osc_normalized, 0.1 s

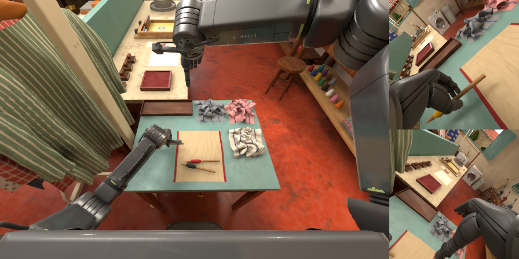R 569 21 1193, 0 0 -100, 100 0 0, 81, tips 13 -10 103, 18 89 104, 3 90 105, -11 90 102, -24 88 86. L 504 127 855, -9 0 -100, -100 -3 9, 12, tips 13 -26 104, 20 -50 105, 5 -51 105, -8 -35 47, -18 -35 43. Base. Head 0 54. Camera 127 1 1500, 58 0 -82, 0 -100 0

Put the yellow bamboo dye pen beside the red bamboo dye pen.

[0.000, 0.000, 0.000, 0.000, 0.000, 0.000, -1.00, 0.000, 0.000, 0.000, 0.000, 0.000, 0.000, 0.000, 0.000, 0.000, 0.000, 0.000, 0.000, 0.000, 0.000, 0.000, -0.035, -0.125, 0.004, 0.000, 0.033, -0.008, 1.00, 0.000, 0.000, 0.000, 0.000, 0.000, 0.000, 0.000, 0.000, 0.000, 0.000, 0.000, 0.000, 0.000, 0.000, 0.000, 0.000, 0.000, 0.000, 0.000, 0.000]
